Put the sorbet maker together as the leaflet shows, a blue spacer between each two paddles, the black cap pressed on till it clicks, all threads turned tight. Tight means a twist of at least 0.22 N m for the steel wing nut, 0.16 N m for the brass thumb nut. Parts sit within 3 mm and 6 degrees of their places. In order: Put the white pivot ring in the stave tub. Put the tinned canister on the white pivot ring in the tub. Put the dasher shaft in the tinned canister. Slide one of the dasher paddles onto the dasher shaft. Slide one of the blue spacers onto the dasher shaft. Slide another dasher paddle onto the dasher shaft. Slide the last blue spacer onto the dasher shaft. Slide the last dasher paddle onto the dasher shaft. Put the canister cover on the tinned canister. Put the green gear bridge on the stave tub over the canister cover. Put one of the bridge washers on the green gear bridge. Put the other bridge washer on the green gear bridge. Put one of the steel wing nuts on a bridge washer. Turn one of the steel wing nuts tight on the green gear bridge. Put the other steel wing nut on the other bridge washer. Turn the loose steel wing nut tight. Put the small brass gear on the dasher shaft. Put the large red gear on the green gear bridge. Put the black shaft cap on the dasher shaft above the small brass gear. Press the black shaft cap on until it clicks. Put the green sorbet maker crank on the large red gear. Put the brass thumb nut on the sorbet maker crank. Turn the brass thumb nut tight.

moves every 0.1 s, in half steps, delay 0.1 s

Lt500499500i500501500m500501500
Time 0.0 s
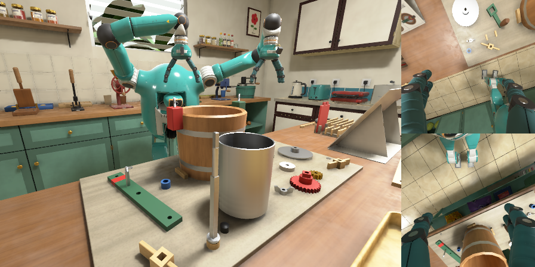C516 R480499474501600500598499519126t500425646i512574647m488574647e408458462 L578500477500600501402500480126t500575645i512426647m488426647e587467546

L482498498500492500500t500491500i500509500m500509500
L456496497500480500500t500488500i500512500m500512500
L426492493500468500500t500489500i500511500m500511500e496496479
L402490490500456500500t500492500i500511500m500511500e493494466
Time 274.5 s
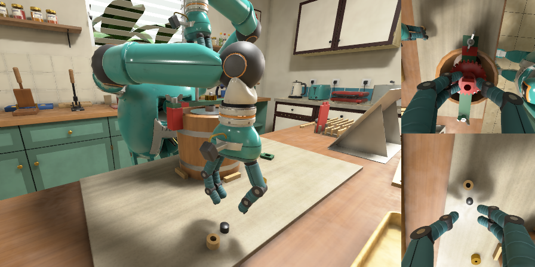C516 R516555325500600500422500563033t500474646i512524647m488525647e452493364 L499495389500600499439501579022t500521645i512482646m488481646e545456445

L500514500
L500512500
hold
hold
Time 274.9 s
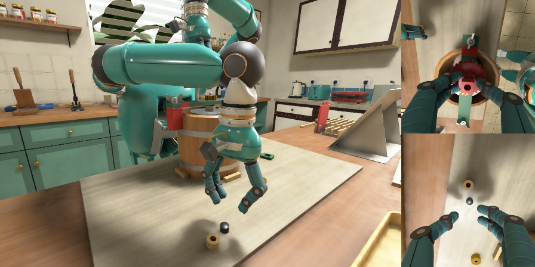C516 R516555325500600500422500563033t500474646i512524647m488525647e452493364 L499498389500600499439501579022t500521645i512482646m488481646e546457445

hold
L500514500
L500530500e510508502
L500536500e510510500
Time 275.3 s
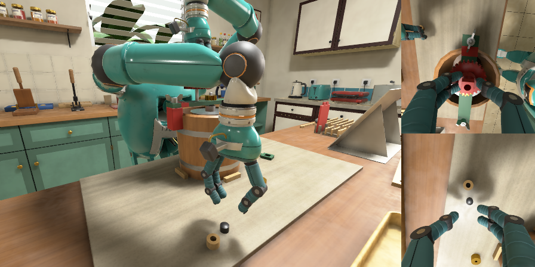C516 R516555326500600500422500563033t500474646i512524647m488525647e452493364 L499500389500600499439501579022t500521645i512482646m488481646e547458445

L500530502e510510500
L500524502
L500518500
L500510500
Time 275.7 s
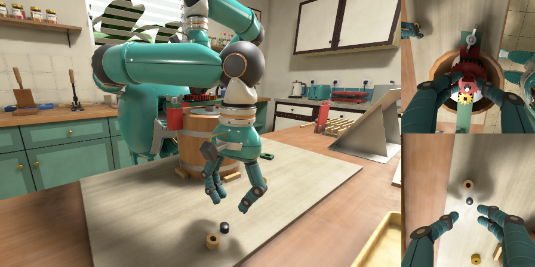C516 R516555325500600500422500563033t500474646i512524647m488525647e452493364 L499507389500600499439501579022t500521645i512482646m488481646e549460445

hold
hold
R493520496 Lt500489496i500509497m500509497
R487540491 L500500500t500496499i500503499m500503499
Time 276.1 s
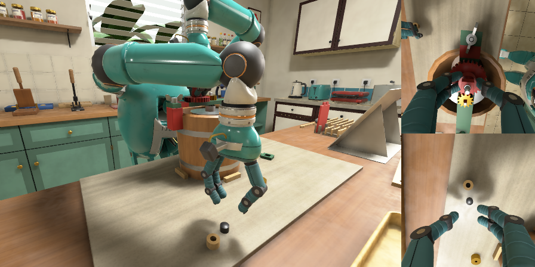C516 R516555325500600500422500563033t500474646i512524647m488525647e452493364 L499508389500600499439501579022t500521645i512482646m488481646e549461444

R487548491 L500498500t500501500i500499500m500499500
R493544494 Lt500502500i500498500m500498500
R498536498 L500496500t500503500i500497500m500497500
R500528500 L500492500t500504500i500496500m500496500
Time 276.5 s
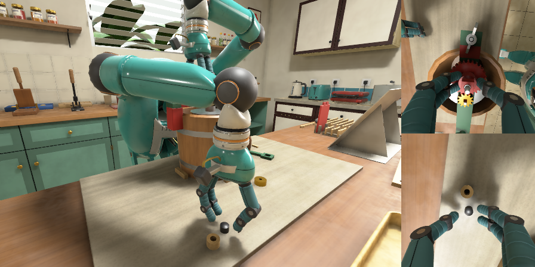C516 R513565324500600500422500563033t500474646i512524647m488525647e450498363 L499507389500600499439501579027t500523645i512480647m488479646e549461444

R500514500 L500480500t500509500i500490500m500491500
L500468500t500506500
L498460500t500504500
L500462500
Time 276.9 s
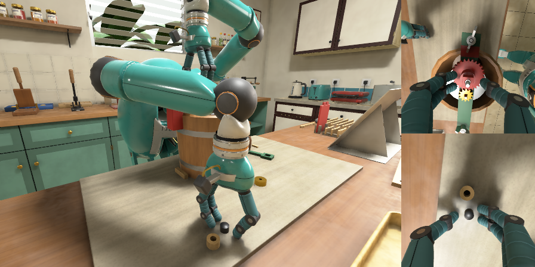C516 R513567324500600500422500563033t500474646i512524647m488525647e450500363 L499502389500600499439501579043t500531646i512471647m488471646e548459445

L500476500
L500490500
hold
L500500500
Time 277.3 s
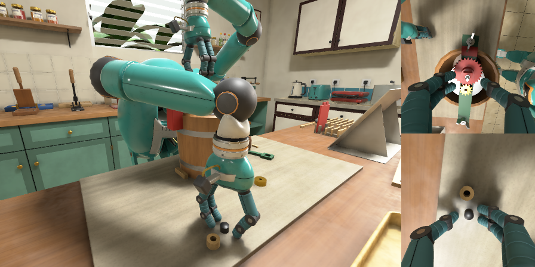C516 R513567324500600500422500563033t500474646i512524647m488525647e450500363 L499498389500600499439501579044t500531646i512470647m488470646e546457445

Rt500505500i500496500m500496500
R500502502t500513500i500488500m500488500
R500504502i500488500m500488500
Rt500503499i500497499m500497499
Rt500507497i500495498m500495498
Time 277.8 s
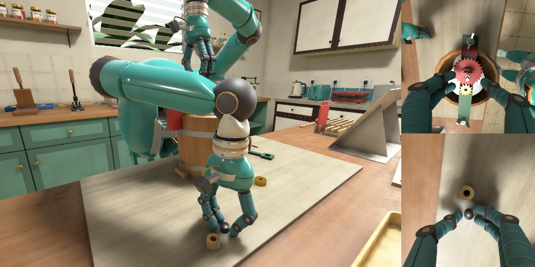C516 R513567324500600500422500563016t500483646i512516647m488516647e450499363 L499498390500600499439501579044t500531646i512470647m488470646e546457445

Rt500511496i500493498m500493498
hold
hold
Ri500494498
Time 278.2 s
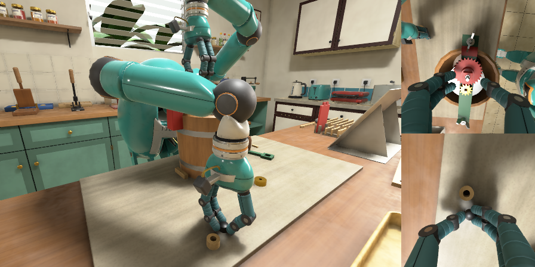C516 R513568324500600500422500563008t500487645i512513646m488513646e450500363 L499498389500600499439501579044t500531646i512470647m488470646e546457445

hold
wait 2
R500468500 L519488508500488500500t500504500i500496500m500496500
R500432502 L542480517500474502500
R500400508 L571486531500456502500
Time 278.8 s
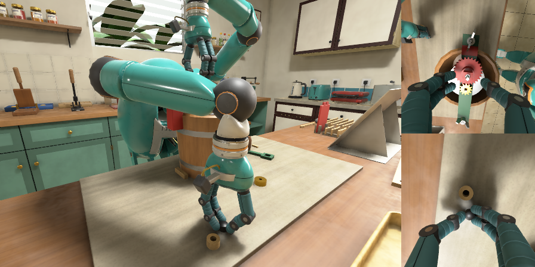C516 R513566324499600500422499563008t500487645i512513646m488513646e450499363 L500497390500600499437501577046t500532646i512469647m488469646e547456446

R500392518 L594502539502442500500e565490560
R502390533t500505498 L603512543502434500500
R500398549 L603514543502432500500
R499408567i500495498 L605518544502432500500
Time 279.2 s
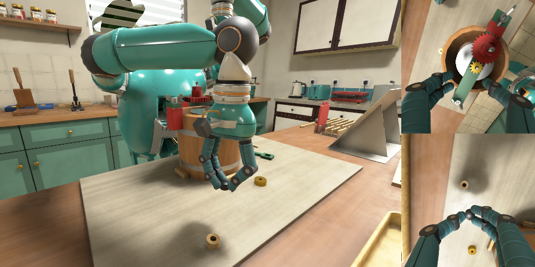C516 R514543328500600500422500563008t500488645i512513646m488513646e447487363 L519496398500600499411500546052t500535646i512466647m488466646e560455458

R498418579 L605518544502434500500
R498426589 L605520544502434500500e548508573
R499434596 L603524543502432500500
R499436598e491454513 L598536540500432500500
